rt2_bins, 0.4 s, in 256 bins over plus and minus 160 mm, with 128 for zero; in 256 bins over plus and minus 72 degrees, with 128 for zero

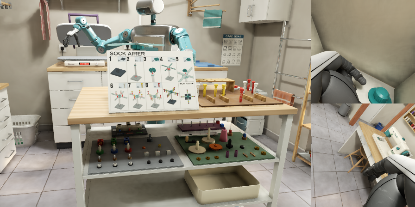R 389 -551 1132, 0 0 -100, 100 0 0, 96, tips 15 -12 123, 21 106 124, 4 106 125. L 685 391 930, 86 -3 -50, -4 -100 0, 27, tips 15 -18 124, 15 -76 125, 7 -44 74. Base. Camera 1560 1115 1208, -78 -56 -27, -59 81 2

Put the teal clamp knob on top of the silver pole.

0 128 128 128 128 128 128 0 128 128 128 128 128 128 128 128 128 160 137 114 128 128 128 184 128 128 128 128 128 128 128 128 128 128 128 128
